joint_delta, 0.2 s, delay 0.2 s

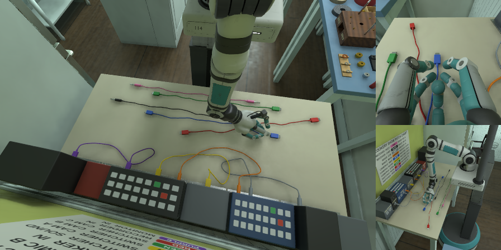R joints -11 66 122 -75 -57 135, 379 266 41, 0 82 -57, 59 -46 -66, 25, tips 0 -28 146, 27 -9 147, 7 10 146, 12 -17 93, -12 -4 146. Torso joints 856. Base. Camera 707 59 735, -39 -15 -91, -22 97 -7

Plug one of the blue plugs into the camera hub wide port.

R439531470563492503499t500500500i500500499m500500500r500500500l499500500 B500500500
